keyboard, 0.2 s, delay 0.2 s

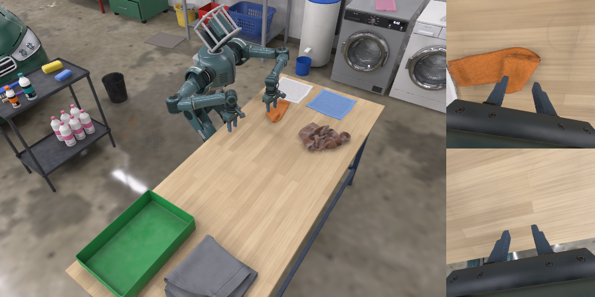R -1 1206 1418, 1 100 0, -59 0 -81, 42. L 250 1271 1668, 8 100 6, -77 10 -63, 47. Base. Camera 1350, -3 69 72, 100 4 0

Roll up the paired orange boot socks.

L> d9 f5 w8 q1 l1 z15
